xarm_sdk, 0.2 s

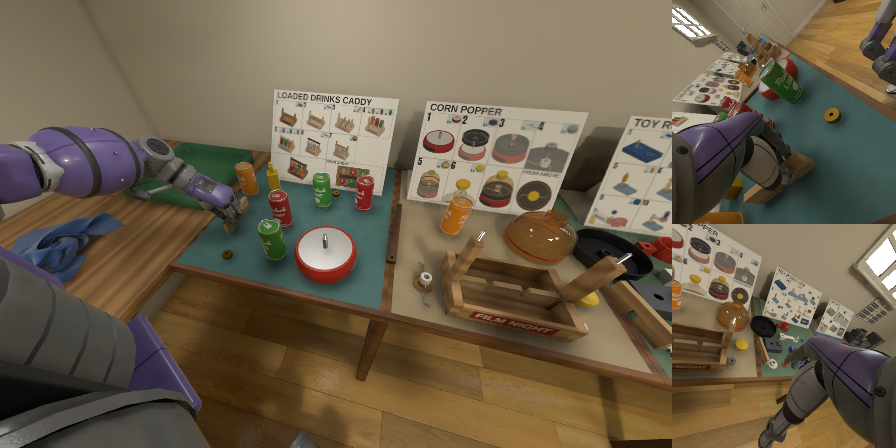R 449 -320 268, 0 0 -100, 98 -17 0, 96, tips 15 -12 123, 21 106 124, 4 106 125, -13 107 122. L 342 575 41, 18 11 -98, -49 87 0, 9, tips 15 -33 125, 24 -56 126, 7 -57 125, -10 -40 66. Base. Head 38 45. Camera 167 51 477, 56 44 -70, 62 -78 0
right.set_servo_cartesian([448.8, -319.5, 268.5, 179.7, 0.0, 79.9])
right.set_gripper_position(850)
right.move_thumb(14.9, -12.1, 123.1)
right.move_index(21.1, 105.7, 124.2)
right.move_middle(4.0, 106.3, 125.3)
right.move_ring(-12.5, 106.7, 121.6)
left.set_servo_cartesian([342.2, 575.1, 41.4, 179.8, 12.2, -150.8])
left.set_gripper_position(76)
left.move_thumb(14.7, -33.1, 124.5)
left.move_index(24.2, -56.1, 125.9)
left.move_middle(6.6, -57.3, 125.4)
left.move_ring(-9.9, -40.2, 66.1)
base.move(0.0, 0.0, 0.0)
head.move(38.5, 44.7)

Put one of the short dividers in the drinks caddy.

right.set_servo_cartesian([448.8, -319.6, 268.5, 179.7, 0.0, 79.9])
right.move_thumb(14.9, -12.0, 123.1)
left.set_servo_cartesian([342.3, 575.0, 41.5, 179.7, 12.2, -150.8])
left.set_gripper_position(0)
left.move_thumb(16.7, -48.1, 120.5)
left.move_index(22.2, -48.1, 123.9)
left.move_middle(5.6, -52.3, 123.4)
left.move_ring(-9.9, -40.2, 63.5)
base.move(0.0, -0.1, 0.0)
